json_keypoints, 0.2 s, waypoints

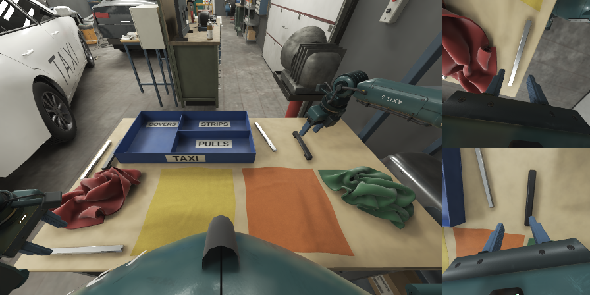R 590 -340 138, 23 6 -97, 31 -95 2, 53. L 226 392 120, 1 1 -100, -100 -9 -1, 47. Base. Head 0 45. Camera 110 0 528, 71 0 -71, 0 -100 0
{"right": {"points": [562.4, -346.7, 254.8, 579.0, -305.3, 137.7, 601.6, -374.2, 139.0]}, "left": {"points": [224.9, 390.5, 239.8, 192.7, 388.7, 119.5, 259.4, 394.6, 120.2]}, "base": [0.0, 0.0, 0.000], "head": [-0.001, 0.785]}

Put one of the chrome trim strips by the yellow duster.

{"right": {"points": [576.9, -367.1, 225.7, 605.7, -329.4, 109.7, 610.3, -401.8, 110.0]}, "left": {"points": [220.0, 387.5, 199.7, 189.3, 386.1, 79.3, 253.1, 391.3, 80.0]}, "base": [-0.3, -0.2, 0.000]}
